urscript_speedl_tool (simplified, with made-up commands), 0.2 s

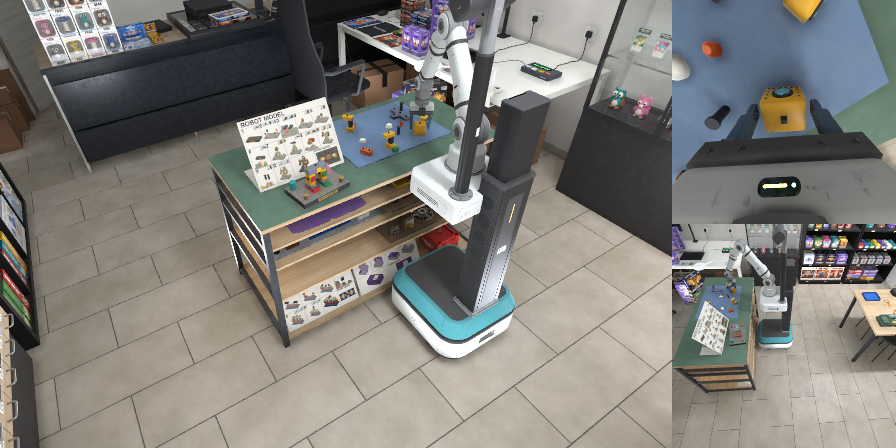R 370 1072 1959, 0 100 0, 100 0 -8, 74. Base. Camera 1120, -3 65 76, 100 4 0

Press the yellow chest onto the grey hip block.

speedl(in_tool([0.000, 0.000, 0.002, 0.00, 0.00, 0.00]), a=5)
rq_move(177)
set_base([0.000, 0.000, 0.00])
